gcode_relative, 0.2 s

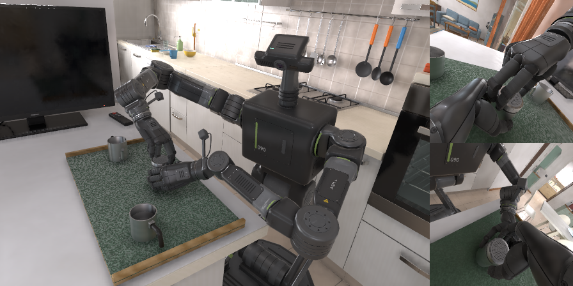R 429 -205 102, -1 0 -100, -14 99 0, 63, tips 17 5 125, 24 83 126, 6 83 126, -10 43 56, -22 41 51. L 430 -205 57, -13 -87 -47, -99 15 0, 52, tips 16 -12 124, 21 -79 126, 5 -80 125, -13 -78 121, -27 -87 110. Base. Camera 895 447 561, -66 -60 -45, -69 72 6

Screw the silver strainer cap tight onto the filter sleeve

T1 G91 G1 X0.1 Y0.5 Z-0.3 A0.5 B-0.2 C22.2 S71.0
T1 M100 (thumb) -1.0 0.1 0.0
T1 M100 (index) 0.0 3.1 0.0
T1 M100 (middle) 0.0 2.8 0.0
T1 M100 (ring) 0.1 -1.5 4.3
T1 M100 (little) -0.1 -0.3 3.2
T2 G91 G1 X0.3 Y0.0 Z-0.1 A0.0 B0.0 C0.0 S37.3
